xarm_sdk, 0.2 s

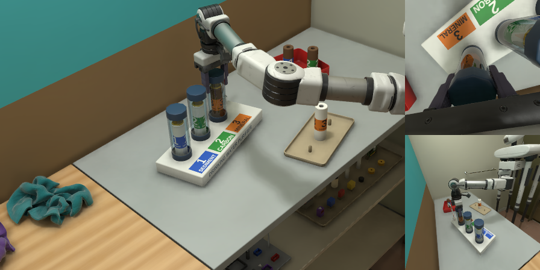R 846 143 1011, 1 0 -100, 13 99 0, 58. Base. Camera -278 1194 1949, 61 -53 -59, -70 -71 -8
arm.set_servo_cartesian([846.0, 143.3, 1011.2, -179.9, 0.5, 172.8])
arm.set_gripper_position(447)
base.move(0.0, 0.0, 0.0)

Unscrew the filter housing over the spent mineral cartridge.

arm.set_servo_cartesian([845.9, 143.1, 1011.2, -179.9, 0.4, 172.8])
arm.set_gripper_position(370)
base.move(0.1, -0.1, 0.0)
